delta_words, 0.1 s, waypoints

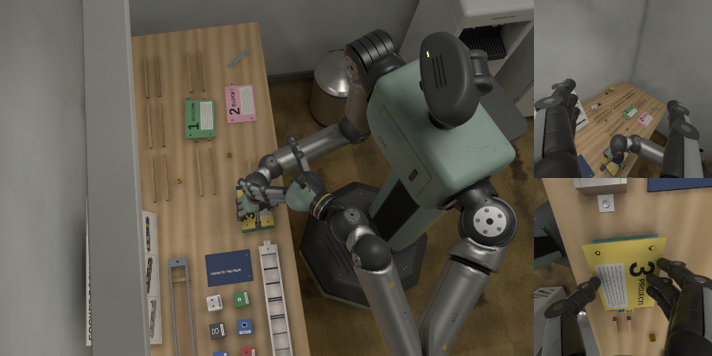R -41 1702 494, 0 100 -1, -99 0 -15, 66, tips 0 -42 145, 23 55 146, 0 42 147, -23 43 147. L -1 1135 434, -71 24 67, 68 -4 73, 126, tips 0 76 145, 23 -74 147, 0 -74 147, -23 -74 147. Base. Camera 1758, -1 94 33, 100 1 0

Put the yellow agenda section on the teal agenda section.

R left 2 up 1 away 1 tipaway 0 close 14t500509499i500487500m500500500r500501500 L right 0 tipaway 0 B500500500
